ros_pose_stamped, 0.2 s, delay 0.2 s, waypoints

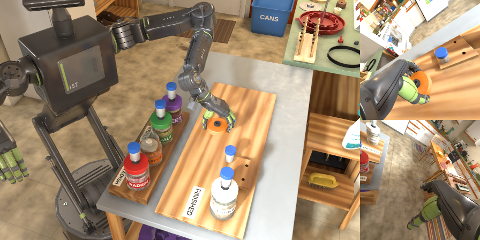R 359 -351 281, 0 0 -100, 100 0 0, 96, tips 15 -12 123, 21 106 124, 4 106 125, -13 107 122, -28 104 102. L 496 297 96, 0 0 -100, -74 -67 0, 72, tips 14 -4 125, 21 -89 125, 4 -92 125, -12 -89 121, -27 -86 109. Base. Camera 1112 -414 991, -56 48 -68, 65 76 0
right_pose: {position: {x: 0.3592, y: -0.3511, z: 0.2806}, orientation: {x: -0.707, y: -0.707, z: 0.000, w: 0.001}}
right_gripper: {position: 0.0960}
right_thumb: {thumb_x: 0.0149, thumb_y: -0.0120, thumb_z: 0.1231}
right_index: {index_x: 0.0211, index_y: 0.1056, index_z: 0.1242}
right_middle: {middle_x: 0.0039, middle_y: 0.1063, middle_z: 0.1253}
right_ring: {ring_x: -0.0125, ring_y: 0.1067, ring_z: 0.1216}
right_little: {little_x: -0.0281, little_y: 0.1044, little_z: 0.1022}
left_pose: {position: {x: 0.4959, y: 0.2966, z: 0.0957}, orientation: {x: -0.914, y: 0.406, z: 0.000, w: 0.001}}
left_gripper: {position: 0.0716}
left_thumb: {thumb_x: 0.0144, thumb_y: -0.0036, thumb_z: 0.1246}
left_index: {index_x: 0.0207, index_y: -0.0886, index_z: 0.1253}
left_middle: {middle_x: 0.0040, middle_y: -0.0919, middle_z: 0.1252}
left_ring: {ring_x: -0.0120, ring_y: -0.0891, ring_z: 0.1212}
left_little: {little_x: -0.0274, little_y: -0.0864, little_z: 0.1091}
base: {forward: 0.0000, left: 0.0000, turn_left: 0.000}

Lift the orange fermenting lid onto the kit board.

right_pose: {position: {x: 0.3596, y: -0.3519, z: 0.2802}, orientation: {x: -0.707, y: -0.707, z: 0.000, w: 0.001}}
left_pose: {position: {x: 0.5011, y: 0.3107, z: 0.0440}, orientation: {x: -0.910, y: 0.414, z: -0.002, w: 0.000}}
left_gripper: {position: 0.0565}
left_thumb: {thumb_x: 0.0154, thumb_y: -0.0276, thumb_z: 0.1226}
left_index: {index_x: 0.0207, index_y: -0.0781, index_z: 0.1253}
left_middle: {middle_x: 0.0040, middle_y: -0.0829, middle_z: 0.1243}
left_ring: {ring_x: -0.0119, ring_y: -0.0866, ring_z: 0.1212}
left_little: {little_x: -0.0274, little_y: -0.0870, little_z: 0.1091}
base: {forward: 0.0002, left: 0.0001, turn_left: 0.000}
